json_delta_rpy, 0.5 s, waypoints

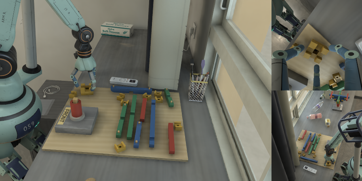R 199 231 856, 0 0 -100, 85 53 0, 77, tips 0 -47 146, 40 23 146, -40 23 146. Base. Camera 801 -591 1466, -33 77 -54, 91 41 3

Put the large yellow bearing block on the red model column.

{"arm": {"position": {"x": 0.4, "y": 0.7, "z": -25.0}, "rotation": {"roll": 0.3, "pitch": -0.4, "yaw": 0.4}, "grip": 0.55, "thumb": {"thumb_x": 0.0, "thumb_y": -0.2, "thumb_z": 0.0}, "index": {"index_x": 0.2, "index_y": 0.3, "index_z": -0.2}, "middle": {"middle_x": -0.2, "middle_y": 0.2, "middle_z": 0.0}}}
